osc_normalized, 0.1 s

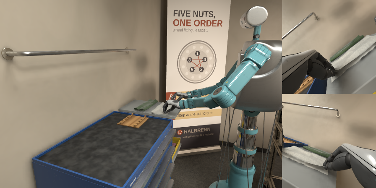R 559 -47 983, 48 54 -70, 82 1 57, 0, tips 13 45 125, 22 47 125, 7 53 128. L 554 182 982, 58 -10 -81, -82 -1 -58, 0, tips 15 -40 125, 23 -52 126, 4 -44 123. Base. Camera 181 1424 1439, 40 -88 -24, -91 -42 -1

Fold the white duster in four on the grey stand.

[-0.003, -0.001, 0.001, 0.000, 0.000, -0.007, 1.00, -0.006, -0.094, 0.034, 0.009, 0.069, 0.025, -0.004, 0.058, 0.020, -0.004, -0.001, 0.003, 0.000, 0.000, 0.000, 1.00, -0.009, 0.085, 0.033, 0.007, -0.071, 0.026, -0.003, -0.047, 0.010, 0.000, 0.000, 0.000]
